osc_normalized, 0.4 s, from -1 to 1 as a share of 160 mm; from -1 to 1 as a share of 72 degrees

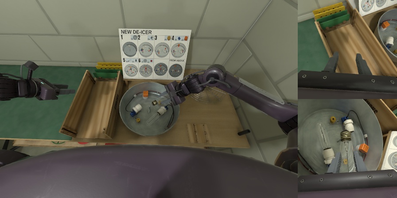R 443 -60 152, 10 59 -80, 75 48 45, 31. L 427 403 249, 56 -32 -77, -50 -86 0, 43. Base. Camera 122 4 686, 51 2 -86, 3 -100 0

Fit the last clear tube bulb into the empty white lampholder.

[0.258, 0.345, -0.051, 0.033, -0.095, 0.094, 0.51, 0.000, 0.000, 0.000, 0.000, 0.000, 0.000, 0.22, 0.000, 0.000, 0.000]
